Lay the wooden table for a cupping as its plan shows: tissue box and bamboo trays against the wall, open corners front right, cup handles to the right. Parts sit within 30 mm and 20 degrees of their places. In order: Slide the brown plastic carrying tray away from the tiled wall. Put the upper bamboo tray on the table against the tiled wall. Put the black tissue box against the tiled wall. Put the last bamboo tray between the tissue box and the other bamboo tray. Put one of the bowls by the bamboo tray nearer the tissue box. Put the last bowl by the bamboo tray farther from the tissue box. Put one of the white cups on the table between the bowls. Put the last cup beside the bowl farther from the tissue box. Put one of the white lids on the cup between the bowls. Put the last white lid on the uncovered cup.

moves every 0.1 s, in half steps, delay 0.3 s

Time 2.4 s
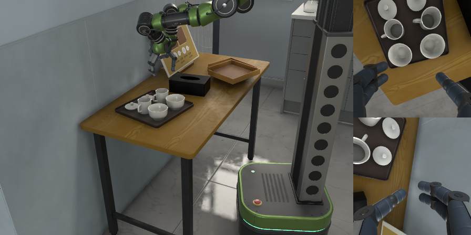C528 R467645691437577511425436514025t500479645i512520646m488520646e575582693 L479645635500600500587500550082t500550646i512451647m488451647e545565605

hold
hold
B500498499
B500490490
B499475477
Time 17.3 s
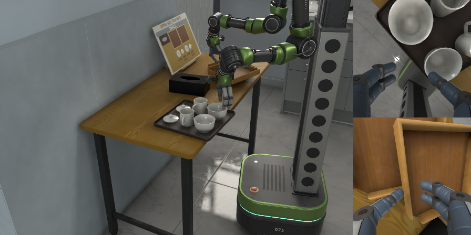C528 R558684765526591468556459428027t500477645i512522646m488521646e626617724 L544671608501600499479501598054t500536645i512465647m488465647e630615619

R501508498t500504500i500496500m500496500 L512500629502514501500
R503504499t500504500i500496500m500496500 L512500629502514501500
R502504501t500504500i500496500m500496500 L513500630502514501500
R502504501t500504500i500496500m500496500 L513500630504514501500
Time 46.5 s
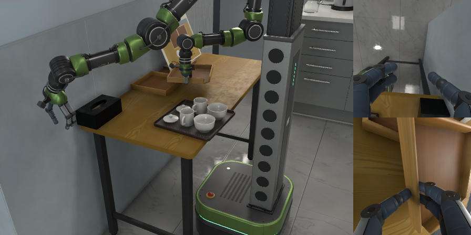C528 R507681690507582556510443582003t500491644i512511647m488510648e587617695 L384660547504600502413502550052t500536645i512467646m488467646e474584571

R460494450502454501500
R459494454502454501500
R458494456502454501500
R457496459502454501500
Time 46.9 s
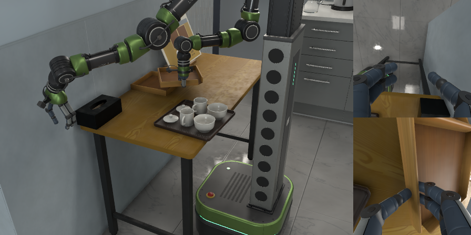C528 R499680679491583555486444581003t500491644i512511647m488510648e582617693 L384660547504600502413502550052t500536645i512467646m488467646e474584571

R456496461502454501500t500518492i500475486m500474485
R453498464502454501500
R452502468500454500500
R449506469499454502500
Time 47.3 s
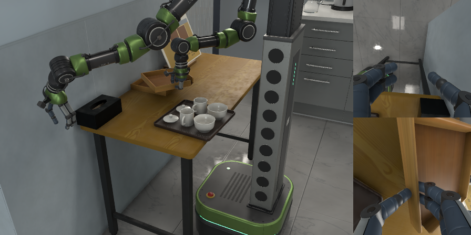C528 R491680671475582551463443574003t500491644i512511647m488510648e576616690 L384660547504600502413502550052t500536645i512467646m488467646e474584571

R447510471499454502500
R444516474501454503500
R441522475501456503500
R448526479499462502500
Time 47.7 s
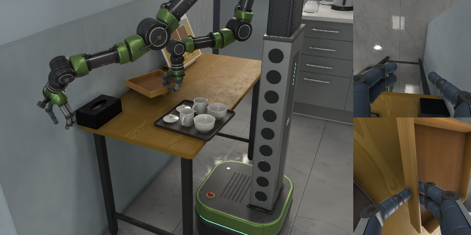C528 R481681665462583541443444560003t500491644i512510647m488510647e570614687 L384660547504600502413502550052t500536645i512467646m488467646e474584571

R457524485499470502500
R475514491499482502500
R491504497
hold
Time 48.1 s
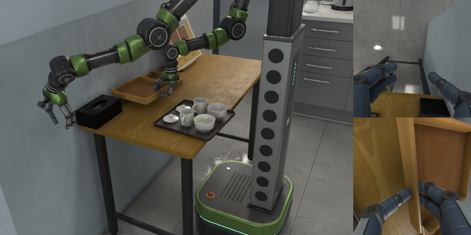C528 R470686661453583530430444544003t500491644i512510647m488510647e562611684 L384660547504600502413502550052t500536645i512467646m488467646e475584571

R504496501501500503500
hold
R500498500
R492506506503500503500
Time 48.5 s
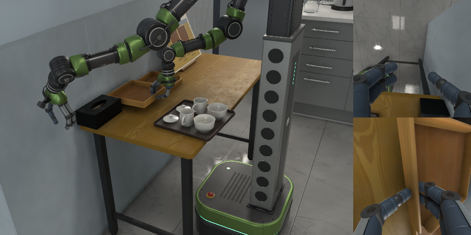C528 R468687660451583527427444540003t500491644i512510647m488510647e560610684 L384660547504600502413502550052t500536645i512467646m488467646e475584571

R481516510
R483528513502500505500
R488538509t500518493i500475485m500474485
R499540504
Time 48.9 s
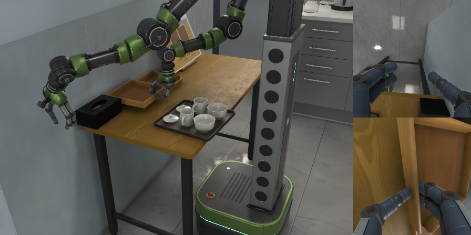C528 R467688660451583527428444540003t500491644i512510647m488510647e559610683 L384660547504600502413502550052t500536645i512467646m488467646e475584571

R502534501
R504524499
R502512501500500500500t500514494i500481489m500480489
Rt500505498i500493497m500493497
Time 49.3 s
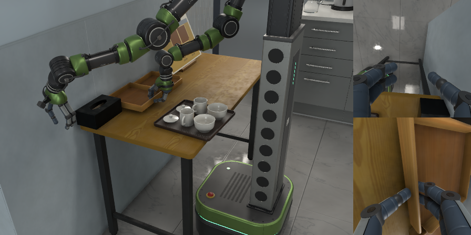C528 R464695662450582528428443540003t500490644i512510647m488510647e555608682 L384660547504600502413502550052t500536645i512467646m488467646e475584571

R502498501t500499500i500501500m500501500
R504496501t500497500i500502500m500502500
R504490501t500496500i500502499m500502499
R504476501t500495500i500503499m500503499
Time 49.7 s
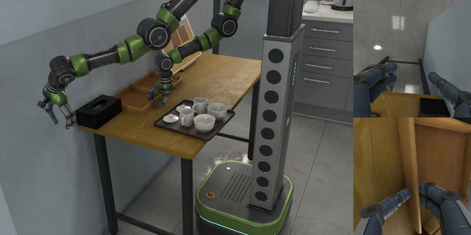C528 R464697661450582528428443540004t500490644i512511647m488511648e553607682 L384660547504600502413502550052t500536645i512467646m488467646e475584571

R504462499t500491501i500507499m500508499
R512454496498504499500t500494501i500506500
R523456489497508497500t500496501m500505500
R546460478494518492500t500490501i500510501m500510500
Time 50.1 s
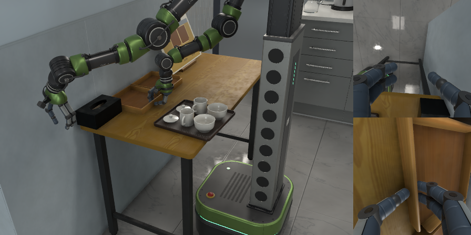C528 R464695662450582528428443540012t500485644i512515647m488514647e556608682 L384660547504600502413502550052t500536645i512467646m488467646e475584571

R565464466492526487500t500482500i500517500m500517500
R582470459489534483500t500476500i500524500m500523500
R588472455487538483500t500473500i500527500m500526500
R593474454485538482500t500473500i500528500m500528500
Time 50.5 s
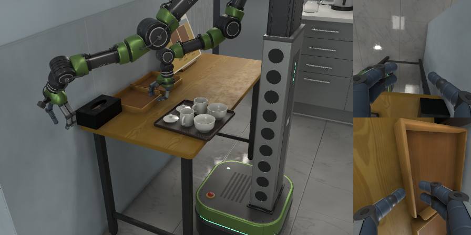C528 R469687659455584529429446546031t500476646i512523647m488524647e561610683 L384660547504600502413502550052t500536645i512467646m488467646e475584571

R595474453484538484500t500478499i500522499m500522499
R595472453484538486500t500487499
R597472454482538485500
R598472452481538487500
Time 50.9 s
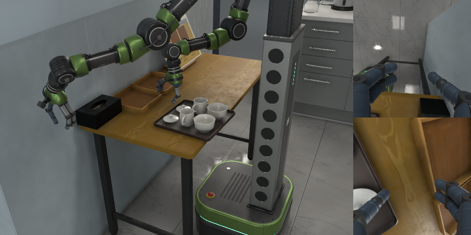C528 R485683650471591530437458565094t500444646i512555648m488555648e568613684 L384660547504600502413502550052t500536645i512467646m488467646e474584571

R598476452481538489500
R600482451481538489500
R600486452478538490500
R600490452477538492500
